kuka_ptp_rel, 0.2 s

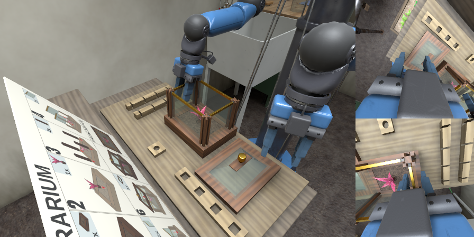R joints -6 -11 106 -2 -81 8, 419 -189 125, 24 -1 -97, -4 -100 0, 33. L joints -8 -1 107 -6 -97 31, 464 182 187, 18 8 -98, 40 -92 0, 51. Torso joints 831. Base. Camera 809 249 540, -48 -57 -67, -76 65 -2

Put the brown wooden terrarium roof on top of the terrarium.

R: PTP_REL {A1 0.01, A2 0.07, A3 4.59, A4 0.02, A5 -4.65, A6 -0.18}
L: PTP_REL {A1 -2.65, A2 0.08, A3 -1.45, A4 -0.43, A5 1.09, A6 2.70}
